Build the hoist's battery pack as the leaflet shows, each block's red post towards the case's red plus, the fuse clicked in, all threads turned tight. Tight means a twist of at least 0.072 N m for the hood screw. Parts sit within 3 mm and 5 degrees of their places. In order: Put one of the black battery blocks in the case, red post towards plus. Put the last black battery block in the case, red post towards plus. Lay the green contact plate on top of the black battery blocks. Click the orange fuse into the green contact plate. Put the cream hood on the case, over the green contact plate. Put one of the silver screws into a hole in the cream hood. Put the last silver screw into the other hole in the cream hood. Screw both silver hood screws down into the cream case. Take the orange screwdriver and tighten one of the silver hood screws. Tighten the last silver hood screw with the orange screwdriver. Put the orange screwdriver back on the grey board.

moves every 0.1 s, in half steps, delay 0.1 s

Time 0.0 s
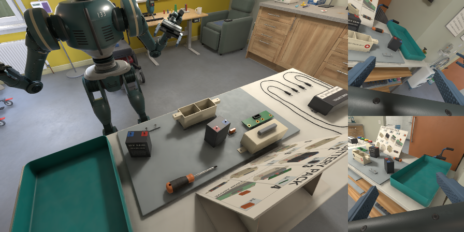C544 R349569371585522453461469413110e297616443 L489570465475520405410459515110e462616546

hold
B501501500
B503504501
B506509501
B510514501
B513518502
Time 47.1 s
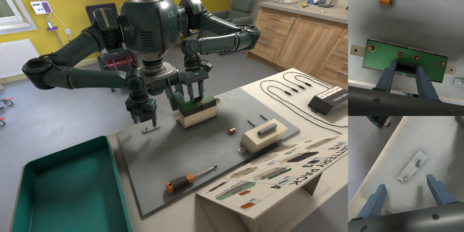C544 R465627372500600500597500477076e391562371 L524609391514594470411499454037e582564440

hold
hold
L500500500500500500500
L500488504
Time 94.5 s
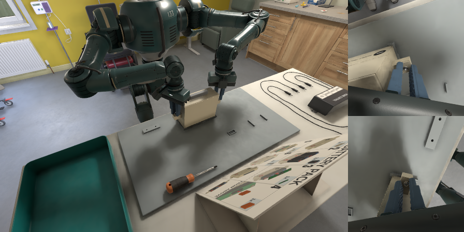C544 R499618377501600501413500550014e424567365 L550617400500600499600500505014e596553459

R500500500497392501500 L500500500500392500500e502500501
R500500500497392501500 L500500500500390500500
R500500500500390500500 L500500500498390499500
R500500500500390500500 L500500500500392500500e501500498
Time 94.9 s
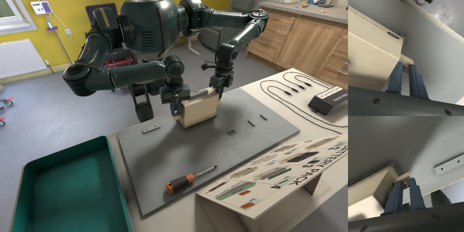C544 R499618377500600501405501470014e425565365 L550617400499600499563501577014e596553459

R500500500500392500500 L500500500500392500500
R500500500500392500500 L500500500500390500500
R500500500498390499500 L499500502500390500500
R500500500498390499500 L500500500500392500500e502496501
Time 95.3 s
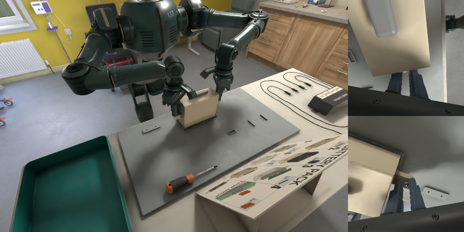C544 R499618377500600501459501409014e425564364 L550617401499600500485500599014e596554459

R500500500500392500500 L500500500498392499500
R500500500499392502500 L500500500499390497500
R500500500497392501500 L500500500500390500500
R500498500500392500500 L500500500500392500500
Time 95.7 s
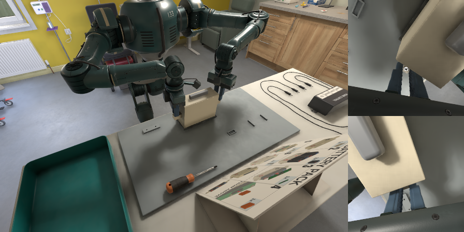C544 R499618377500600501540501408014e425563364 L550617401500600499417500555014e596554459

R498500499500390500500 L500500500500392500500e502494501
R498500499500390500500 L500500500498392499500
R500500500500392500500 L500498500498392499500
R502500501500392500500e503490499 L500500500500390500500
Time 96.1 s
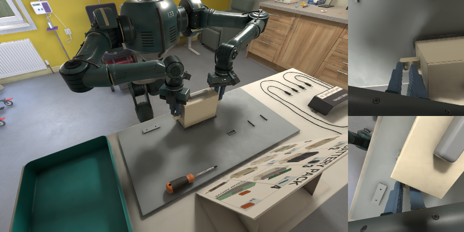C544 R499618377500600501595500468014e424561364 L550617401500600499403500476014e596554459

R502500501498390499500 L500500500500390500500
R500500500498390499500 L500500500500392500500
R498500499499392502500 L500500500500392500500
R500500500499392502500 L500500500500390500500e498498496
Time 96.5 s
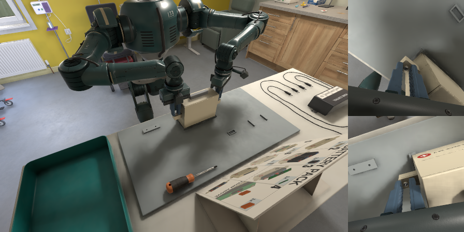C544 R499618377501600501587499549014e424560364 L550617401500600499453499412014e596555459

R500500500500390500500 L500500500500390500500
R500500500500390500500 L500500500500392500500
R500500500498416499500 L500500500500416500500
R500500500498462499500 L500500500500460500500
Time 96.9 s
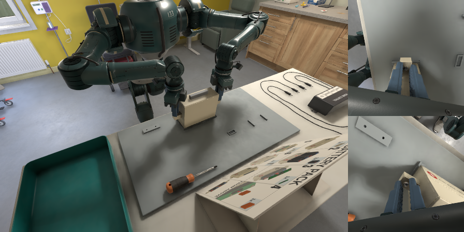C544 R499618377501600501525499597014e425559364 L550617401499600499531500405014e596555459

R500500500500490500500
hold
hold
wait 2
L500502500
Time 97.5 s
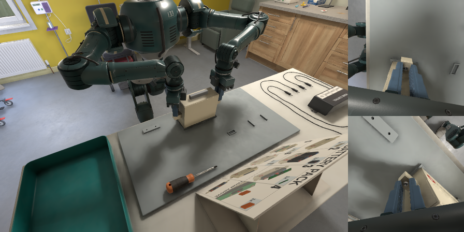C544 R499618377501600501515499599014e425559364 L550617401499600499541500409014e596556459

R500502500
hold
hold
hold
R500500500500500500486 L500500500500500500486
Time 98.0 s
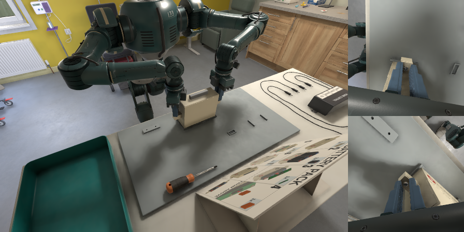C544 R499619377501600501515499599014e425559364 L550617401499600499540500409014e596556459

hold
hold
hold
R500500500500526500500 L500500500500524500500
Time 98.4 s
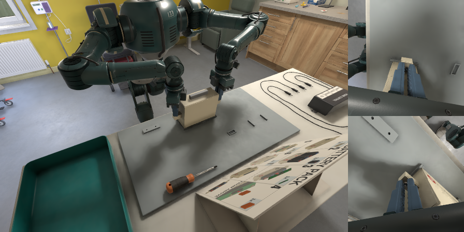C544 R499619377501600501515499599008e425559364 L550617401499600500540500409008e596556459

R500500500500570500500 L500500500500568500500
R500500500502598501500 L500500500500598500500e499490497
R500500500502608501500e498496499 L500500500500608500500
R500500500500610500500 L500500500500610500500
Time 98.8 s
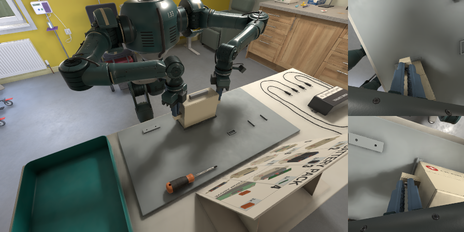C544 R499619377500600501565499576008e425560364 L550617401500600499487499401008e596555459

R500500500501608498500 L500500500500610500500
R500500500501608498500 L500500500500608500500
R502500501501608498500 L500500500500608500500
R502500501501608498500 L500500500502608501500
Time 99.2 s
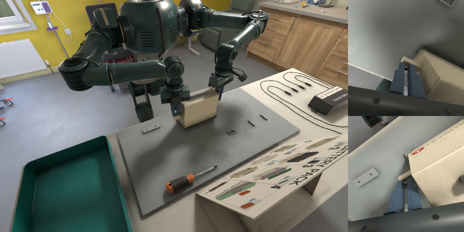C544 R499619377500600501600500503008e425560364 L550617401500600499418499443008e596554459

R502498501503610499500 L500500500502610501500
R502498501501610498500 L500500500500610500500
R502498501501608498500 L500500500500608500500e499492497
R502498501501608498500 L500500500500608500500
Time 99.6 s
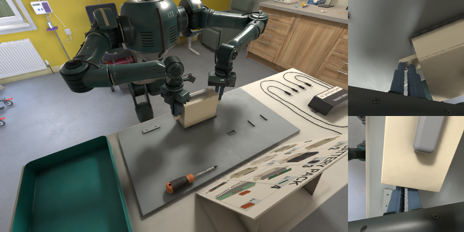C544 R499619377500600501569501428008e425561364 L550617401500600500403500523008e596555459

R502498501501610498500 L500500500500610500500
R502498501501610498500 L500500500500610500500
R503498499501608498500e500498500 L500500500502608501500
R503498499501608498500 L500500500502608501500
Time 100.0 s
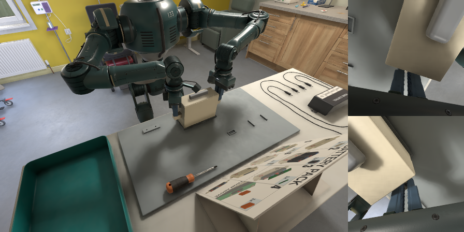C544 R499619377500600501493501400008e424563364 L550617401500600499452501588008e596554459

R503498499500610500500 L500500500502610501500
R503498499500610500500 L500500500502610501500
R503498499501608498500 L500500500502608501500e501494498
R503498499501608498500 L500500500500608500500
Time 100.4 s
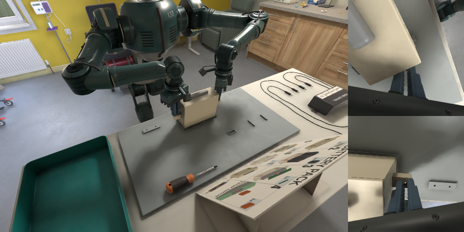C544 R499619377500600501421501439008e425564364 L550617401500600500533500594008e596554459

R503498499501610498500 L500500500500608500500
R501498498500610500500 L500500500502610501500
R501498498500608500500 L500498500502610501500
R501498498501608498500 L500498500502608501500e501494498
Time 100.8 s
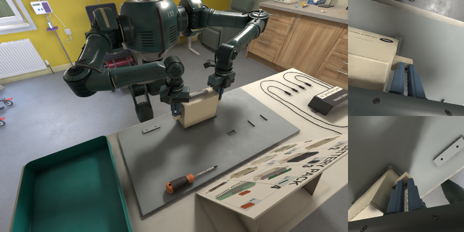C544 R499619377500600501401500517008e425566365 L550617401500600500592500539008e596554459

R501498498501610498500 L500498500500608500500
R501498498500584500500 L500498500500584500500
R501498498500540500500 L500498500500540500500
hold
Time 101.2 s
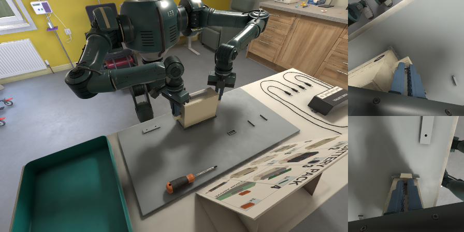C544 R499619377500600501434499575008e424568365 L550617401500600499596500472008e596553459

hold
hold
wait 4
R500498500500500500510 L500496500500500500510
R500498500500500500506 L500496500500500500506
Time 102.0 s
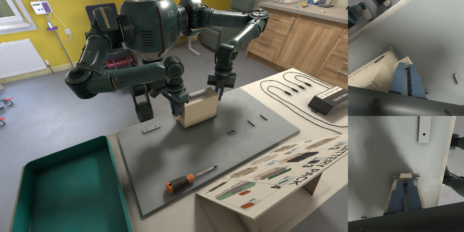C544 R499619377501600501436499577008e424569365 L550617401500600499596500471008e596553459

hold
hold
R500500500500474500500 L500502500500476500500
R500500500500430500500 L500502500500432500500
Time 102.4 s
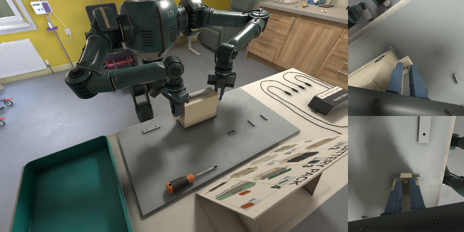C544 R499618377501600501434499575014e424568365 L550617401500600499596500474014e596553459

R500500500497400501500 L500500500500402500500e502500501
R500500500497392501500 L500500500500392500500
R500500500500392500500 L500500500500390500500
R500500500500392500500 L500500500500390500500e502498501
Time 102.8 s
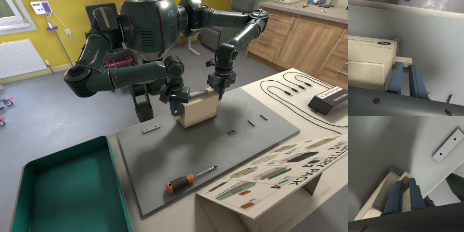C544 R499618377500600501401500511014e425567365 L550617401500600500589501545014e596553459

R500500500500390500500 L500500500498392499500
R500500500500390500500 L500500500498392499500
R500500500498392499500 L500500500500390500500
R498500499498392499500 L500500500500390500500e499500497
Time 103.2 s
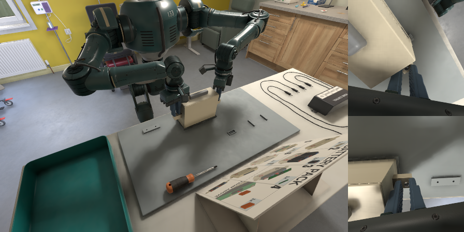C544 R499619377501600501425501433014e425565365 L550617401500600499527501596014e596554459

R498500499499390502500 L500500500500392500500
R500500500499390502500e499484497 L500500500500392500500
R502500501500392500500 L500500500500390500500
R500500500500392500500 L500500500498390499500e502496501
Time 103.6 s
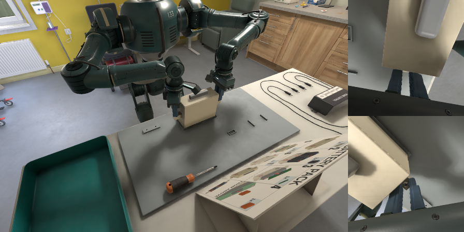C544 R499619377500600501499501400014e425563364 L550617401499600500446500584014e596554459

R500500500500390500500 L500500500498392499500
R500500500498390499500 L500500500500392500500
R500500500498392499500 L500500500500392500500
R500500500500392500500 L500500500500390500500
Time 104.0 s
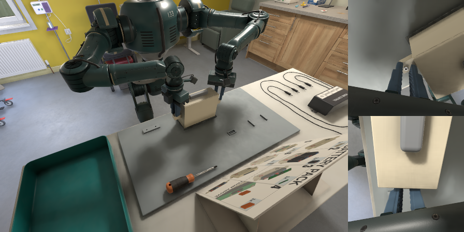C544 R499619377501600501574500432014e425561364 L550617401499600500401500517014e596554459

R500500500500392500500 L500500500500390500500e499494497
R500500500499390502500 L500500500500392500500
R500500500499390502500 L498498499498392499500
R500500500500392500500 L500500500501390498500
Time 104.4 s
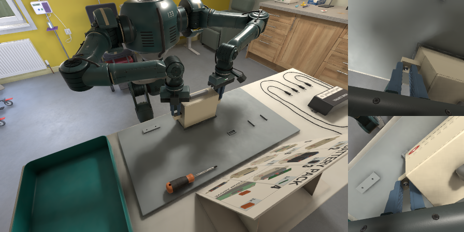C544 R499619377500600501600500509014e425560364 L549617400499600499421499438014e596554459

R500500500500392500500 L500500500500390500500
R500500500500390500500 L500500500500392500500
R500500500498390499500 L500500500500392500500e500500500
R500500500498392499500 L500500500500392500500
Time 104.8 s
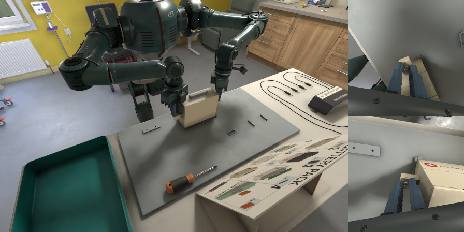C544 R499619377500600501560499580014e425559364 L550617401499600499493499400014e596555459

R500500500500416500500 L500500500500416500500
R500500500499460502500 L500500500501460498500
hold
R500500500500500500500 L500500500500500500500
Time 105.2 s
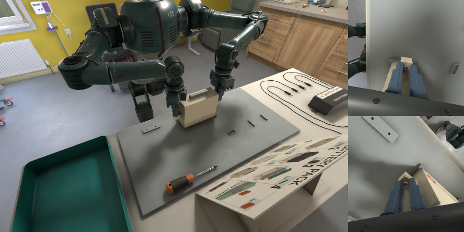C544 R499619377500600501515499599014e425559364 L550617400500600500541500409014e596555459

hold
R500500500500500500486 L499500502500500500486
hold
L500500500
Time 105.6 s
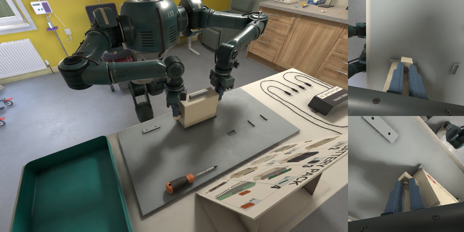C544 R499619377500600501515499599009e425559364 L549617401500600500541500409008e596555459

hold
R500500500500526500500 L500500500500526500500
R500500500500570500500 L500500500500570500500
R500500500501600498500 L500500500500598500500e500496500
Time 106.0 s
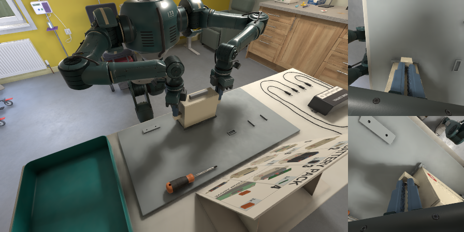C544 R499619377500600501530499595007e425559364 L549617401500600500526500403007e596555459

R500500500501608498500 L500500500502606501500
R500500500503608499500 L500500500502608501500
R499500502503608499500e500500500 L501500498500610500500
R499500502500608500500 L501500498500610500500e502492501
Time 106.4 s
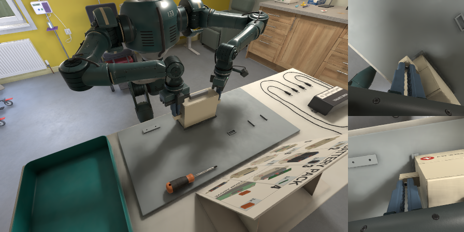C544 R499619377500600501590499543007e425560364 L549617401500600500448500415007e596555459

R502500501500608500500 L501500498500608500500
R502500501503610499500 L501500498500608500500
R502500501501610498500 L501500498502610501500
R502500501501608498500 L501500498502610501500
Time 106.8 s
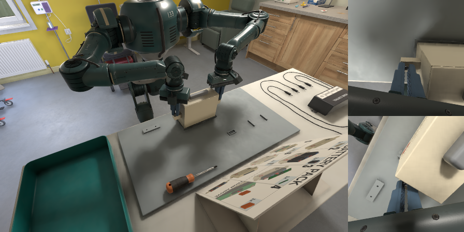C544 R499619377500600501592500462007e425560364 L550617401500600500402500482007e596554459

R502500501501608498500 L501500498499608502500
R502500501501610498500 L500500500499608502500e502494501
R502500501501610498500 L500500500499610502500
R502500501501608498500e500498500 L500500500500610500500
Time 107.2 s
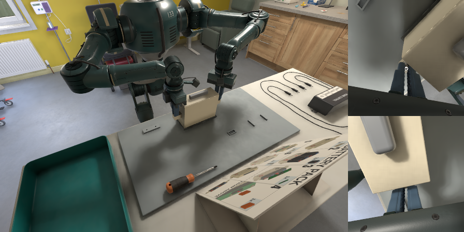C544 R499619377500600501533501406007e424562364 L550617401500600499420500561007e596554459

R502500501501608498500 L500500500502608501500
R503500499501608498500 L500500500502608501500
R503500499503608499500 L500500500500610500500
R503500499500610500500 L500500500500610500500
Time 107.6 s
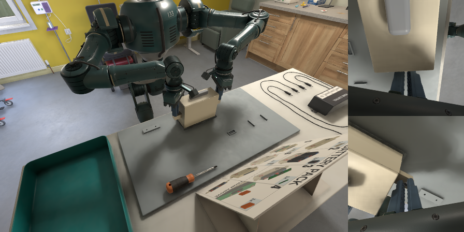C544 R499619377500600501453501412007e424563364 L550617401500600499492501600007e596554459

R503500499500610500500 L500500500502608501500e501494498
R503500499501610498500 L500500500502608501500
R501500498501608498500 L500500500502608501500
R501500498500608500500 L500500500500610500500
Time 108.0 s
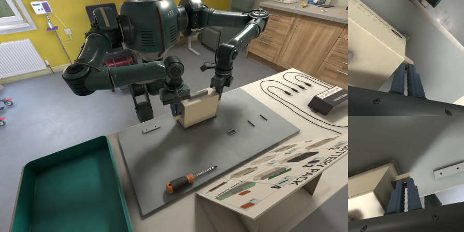C544 R499619377500600501403501476007e425565364 L550617401500600499568501573007e596553459

R501498498500610500500 L500500500500610500500
R501498498500610500500 L500500500500608500500
R501498498501608498500e502506501 L500500500502608501500e499492497
R501498498501584498500 L500500500502584501500
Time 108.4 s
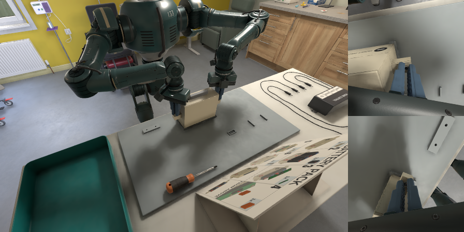C544 R499619377500600501417500556007e425567365 L550617401499600499600501499007e596554459

R500498500500540500500 L500500500500540500500
hold
hold
R500498500500500500500
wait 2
L500502500
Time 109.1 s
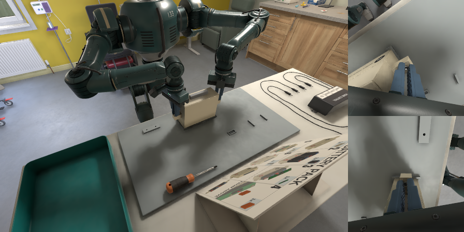C544 R499619377500600501436499577007e425568365 L549617401499600499596500471007e596553459

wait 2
R500498500500500500510 L500502500500500500510
R500498500500500500506 L500502500500500500506
R500500500
hold
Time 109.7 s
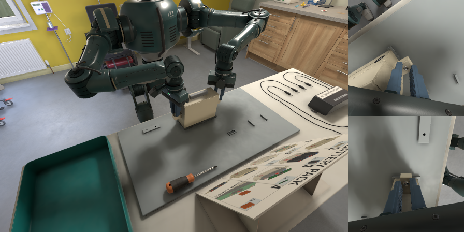C544 R499618377500600501436499577013e425568365 L550617401499600500596501471013e596553459

R500502500500474500500 L500500500500476500500
R500500500500430500500 L500500500500432500500
R500500500500402500500 L500498500498402499500
R500500500497394501500 L500498500499392497500
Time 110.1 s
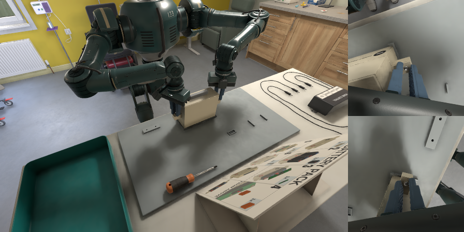C544 R499618377501600501413500550013e425567365 L550617400499600499600501505013e596553459

R498500499497392501500 L500500500500392500500e500500500
R500500500500390500500 L500500500500392500500
R500500500500390500500 L502500501500390500500
R500500500500392500500 L500500500500390500500e502500501
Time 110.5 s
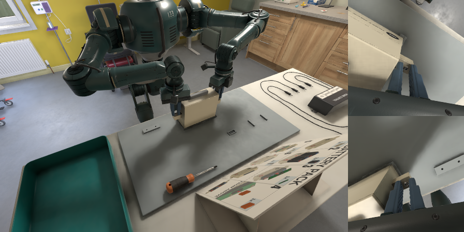C544 R499619377500600501405501469013e425565365 L550617401500600500564500577013e596553459

R500500500500392500500 L500500500498392499500
R500500500498392499500 L498500499498392499500
R500500500498392499500 L500500500500392500500
R500500500499392502500 L500500500500392500500e501496498
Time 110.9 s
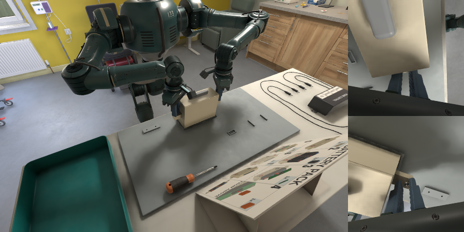C544 R499618377501600501458501409013e424564364 L549617401500600499486501599013e596554459

R500500500499392502500 L500500500500390500500
R500500500500390500500 L500500500498390499500
R500500500500390500500 L500500500498392499500
R500500500500392500500 L500500500500392500500
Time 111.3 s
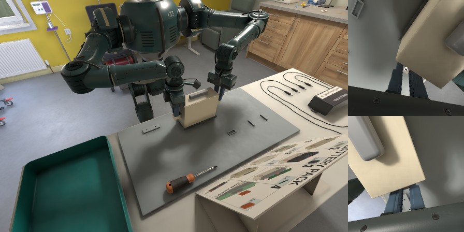C544 R499619377500600501539501408013e425562364 L550617401500600499417500556013e596554459

R500500500500392500500 L500500500500392500500e502496501
R500500500500392500500 L500500500500392500500
R500500500498392499500e498488499 L500500500498392499500
R500500500498392499500 L500500500500390500500
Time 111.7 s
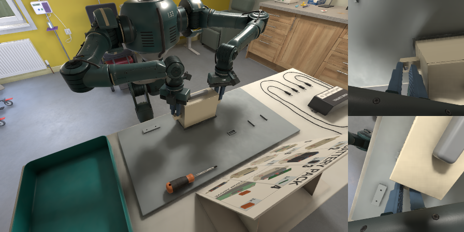C544 R499619377500600501594500467013e425561364 L550617401499600500403499477013e596554459

R498500499499390502500 L500500500500390500500
R500500500499390502500 L500500500500392500500
R500500500500392500500 L500500500500392500500
R500500500500392500500 L500500500501392498500e499496497
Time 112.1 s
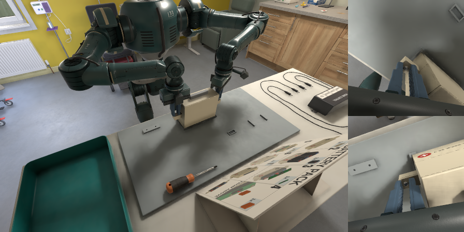C544 R499619377500600501588499548013e425559364 L550617400499600499452499412013e596555459

R500500500500392500500 L500500500501392498500
R500500500500392500500 L500500500498392499500
R500500500498416499500 L500500500498416499500
R500500500498460499500 L500500500500460500500
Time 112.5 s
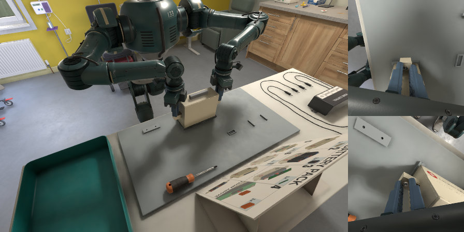C544 R499619377501600502527498596013e425559364 L550617401500600499530499405013e596555459

R500500500499490502500
hold
hold
R500500500500500500487 L499500502500500500487
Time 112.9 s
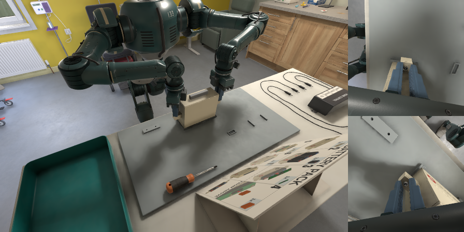C544 R499619377500600501517499599013e425558364 L550617400500600499539499408013e596556459

hold
hold
hold
R500500500501526498500 L500500500500526500500
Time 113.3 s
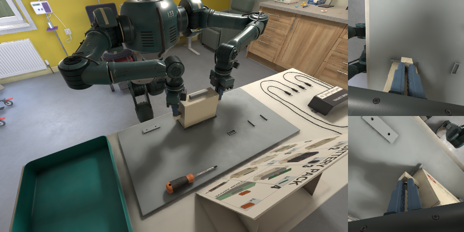C544 R499619377500600501517499599007e425558364 L549617401500600499539499408007e596556459

R500500500501570498500 L500500500502570501500
R500500500500598500500 L500500500502598501500e499492497
R500500500502606501500e500502500 L500500500500606500500
R500500500503608499500 L500500500500608500500
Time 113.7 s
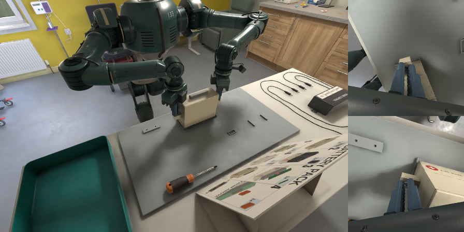C544 R499619377500600501566499575007e425559364 L549617401500600500485500401007e596555459

R500500500501610498500 L500500500500608500500
R500500500500610500500 L501500498500608500500
R502500501502608501500 L501500498502610501500
R502500501501608498500e500500500 L501500498502610501500
